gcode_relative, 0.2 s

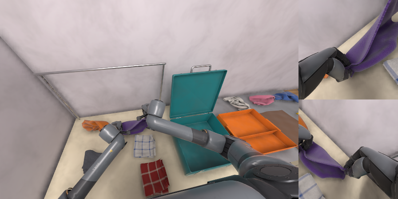R 514 -64 136, 0 0 -100, 98 18 0, 0, tips 15 40 124, 24 52 125, 6 52 126, -13 48 121. L 488 126 32, -2 0 -100, -100 -4 2, 5, tips 18 -40 121, 25 -60 124, 6 -61 124, -14 -57 121. Base. Head -10 45. Camera 130 -14 682, 70 -12 -71, -17 -98 0

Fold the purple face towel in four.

T2 G91 G1 X4.7 Y0.4 Z2.6 A0.5 B-2.7 C0.0 S17.8
T2 M100 (thumb) -1.0 15.2 4.2
T2 M100 (index) 0.0 -9.1 2.2
T2 M100 (middle) 0.0 -6.7 2.1
T2 M100 (ring) -1.0 -7.6 0.0
